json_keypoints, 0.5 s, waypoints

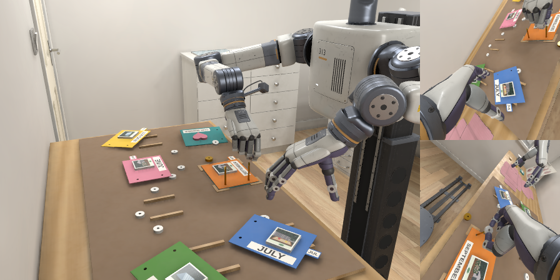R 414 54 80, 0 0 -100, -1 100 0, 7, tips 18 31 107, 18 62 108, 6 45 65, -10 43 57, -22 41 53. L 440 350 147, 0 0 -100, -83 56 0, 96, tips 15 12 123, 21 -106 124, 4 -106 125, -13 -107 122, -28 -104 102. Base. Camera 815 876 518, -31 -87 -39, -94 34 -2
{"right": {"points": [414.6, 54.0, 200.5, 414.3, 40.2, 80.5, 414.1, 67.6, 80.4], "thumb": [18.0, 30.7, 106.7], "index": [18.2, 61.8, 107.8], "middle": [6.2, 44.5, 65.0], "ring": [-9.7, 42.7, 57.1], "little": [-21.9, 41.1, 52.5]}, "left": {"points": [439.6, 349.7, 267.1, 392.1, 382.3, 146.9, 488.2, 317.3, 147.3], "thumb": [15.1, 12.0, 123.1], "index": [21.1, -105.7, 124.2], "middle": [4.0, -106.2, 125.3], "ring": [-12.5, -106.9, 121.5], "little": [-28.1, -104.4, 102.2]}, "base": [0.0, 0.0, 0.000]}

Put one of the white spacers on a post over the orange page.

{"right": {"points": [414.2, 53.3, 191.6, 414.1, 43.6, 71.6, 413.9, 63.6, 71.6], "thumb": [17.9, 32.9, 105.4], "index": [18.8, 58.0, 106.0], "middle": [6.2, 44.5, 65.1], "ring": [-9.8, 42.9, 56.5], "little": [-21.6, 41.0, 52.7]}, "left": {"points": [439.4, 349.4, 267.2, 391.9, 381.9, 147.0, 488.1, 317.0, 147.5]}, "base": [0.0, 0.1, 0.000]}
